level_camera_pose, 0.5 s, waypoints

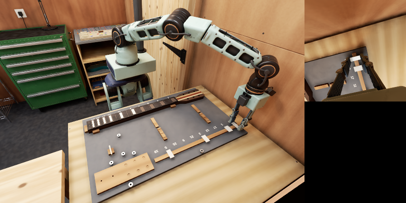R 389 518 469, 0 100 0, 41 0 -91, 37. Base. Camera 561, 0 64 77, 100 1 0
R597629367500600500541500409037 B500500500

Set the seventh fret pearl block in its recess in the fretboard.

R583620370501600500541500409033
